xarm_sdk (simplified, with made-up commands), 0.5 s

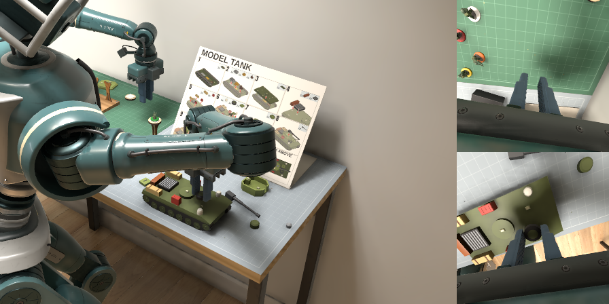R 365 -122 87, 3 0 -100, 36 -93 1, 27. L 418 377 93, -1 0 -100, 92 38 -1, 18. Base. Camera -118 -1010 888, 44 71 -56, 87 -48 7
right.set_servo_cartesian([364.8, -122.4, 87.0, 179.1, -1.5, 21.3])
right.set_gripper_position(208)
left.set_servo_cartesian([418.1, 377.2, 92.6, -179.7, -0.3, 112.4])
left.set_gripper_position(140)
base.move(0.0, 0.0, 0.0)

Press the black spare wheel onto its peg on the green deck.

right.set_servo_cartesian([362.9, -128.2, 78.2, 178.9, -1.4, 21.2])
right.set_gripper_position(162)
left.set_servo_cartesian([418.2, 377.6, 92.2, -179.6, -0.3, 112.4])
base.move(-0.1, 0.0, 0.0)
